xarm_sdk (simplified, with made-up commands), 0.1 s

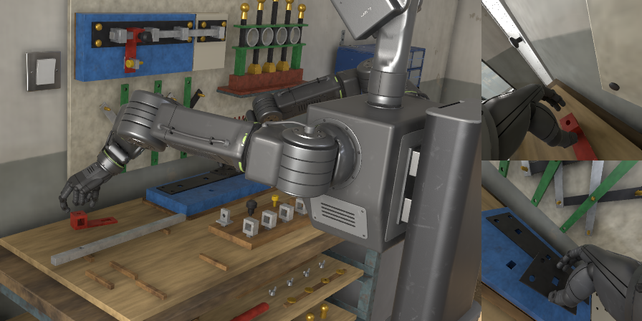R 601 -240 104, 1 0 -100, 100 0 1, 42, tips 10 13 104, 21 65 105, 6 69 105, -8 36 48, -18 35 43. L 680 199 71, 25 -5 -97, -26 -97 -2, 48, tips 12 -9 105, 20 -70 106, 5 -69 106, -9 -33 56, -18 -33 50. Base. Camera -448 1020 636, 60 -74 -30, -76 -65 9
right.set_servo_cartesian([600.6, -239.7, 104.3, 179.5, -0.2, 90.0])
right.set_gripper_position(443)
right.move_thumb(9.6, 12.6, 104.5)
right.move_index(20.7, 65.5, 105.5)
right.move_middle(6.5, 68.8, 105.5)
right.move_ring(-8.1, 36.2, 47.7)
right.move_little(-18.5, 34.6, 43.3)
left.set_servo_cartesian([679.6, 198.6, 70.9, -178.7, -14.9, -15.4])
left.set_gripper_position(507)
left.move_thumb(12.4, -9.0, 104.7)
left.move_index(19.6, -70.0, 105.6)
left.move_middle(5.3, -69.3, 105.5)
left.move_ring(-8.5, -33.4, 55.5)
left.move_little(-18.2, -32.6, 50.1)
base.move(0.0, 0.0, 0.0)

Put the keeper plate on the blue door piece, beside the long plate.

right.set_servo_cartesian([600.5, -239.6, 104.8, 179.5, -0.2, 90.0])
right.set_gripper_position(286)
right.move_thumb(15.0, 45.0, 94.5)
right.move_index(18.7, 50.3, 102.4)
right.move_middle(5.3, 50.9, 100.4)
right.move_ring(-8.1, 36.3, 47.5)
right.move_little(-18.3, 34.7, 43.3)
left.set_servo_cartesian([678.6, 199.6, 59.1, -178.7, -14.9, -15.4])
left.set_gripper_position(423)
left.move_thumb(12.4, -13.0, 104.7)
left.move_index(19.6, -66.0, 105.5)
left.move_middle(5.3, -64.3, 105.5)
left.move_ring(-8.6, -33.5, 55.4)
left.move_little(-18.0, -32.5, 50.1)
